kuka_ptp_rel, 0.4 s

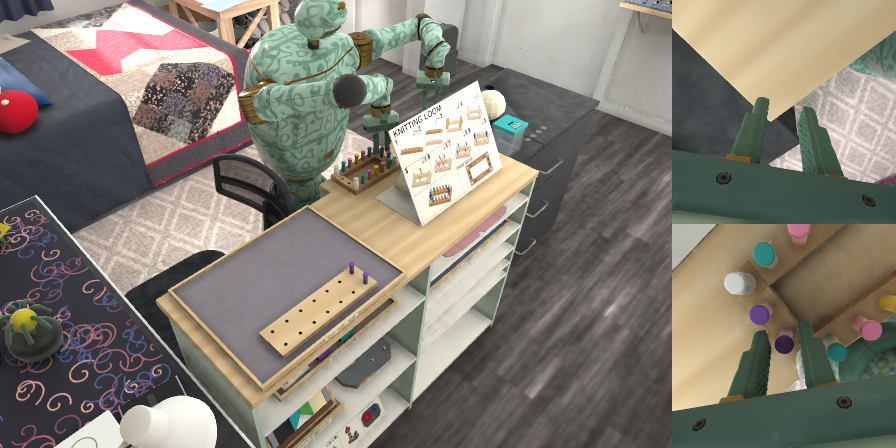R joints 124 -9 -107 111 123 -90 -5, 346 61 52, 19 -12 -97, -55 -84 0, 26. L joints 100 82 -78 136 138 -120 -144, 358 332 101, -1 0 -100, -86 -50 0, 28. Torso joints 237. Base. Camera 1181 -1167 1050, -48 56 -67, 77 64 -2

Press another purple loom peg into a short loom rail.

R: PTP_REL {A1 3.68, A2 5.59, A3 2.55, A4 3.52, A5 4.10, A6 -1.74, A7 -2.02}
L: PTP_REL {A1 0.05, A2 -0.16, A3 -0.02, A4 -0.01, A5 0.06, A6 -0.09, A7 0.20}
